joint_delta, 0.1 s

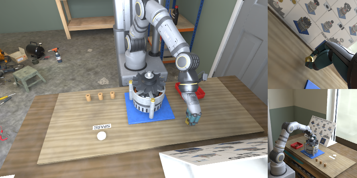R joints -11 26 6 90 -26 31 36, 591 125 50, 0 0 -100, 100 -4 0, 10, tips 13 23 104, 13 55 105, 5 37 56. Torso joints 404. Base. Camera 913 -127 527, -74 10 -67, 14 99 -1

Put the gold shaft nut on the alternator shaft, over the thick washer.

R640429614512640532234490t501514496i502487496m500500499 B500500500
